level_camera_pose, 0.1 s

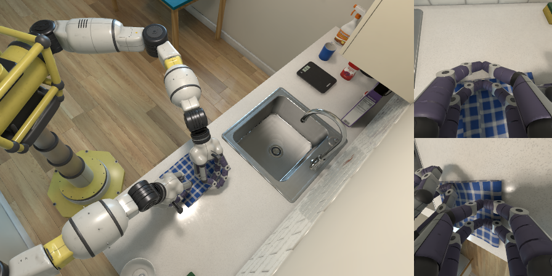R -19 1221 374, 39 85 36, -62 53 -58, 0, tips 30 -8 233, 29 10 234, -29 9 233, -29 -9 233. L 139 1203 406, 32 79 -53, -82 -5 -57, 0, tips 30 6 233, 29 -12 233, -29 -9 233, -29 9 233. Camera 2160, 7 88 47, 100 -8 0
R495805344539585536438553442000t500500500i500500500m500500500r500500500 L535801351532579447418495443000t500500500i500500500m500500500r500500500

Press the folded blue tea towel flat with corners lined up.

Rt500537479i500447466m500451468r500548469 L536800353532579447418495442000t500465479i500550468m500552467r500449467
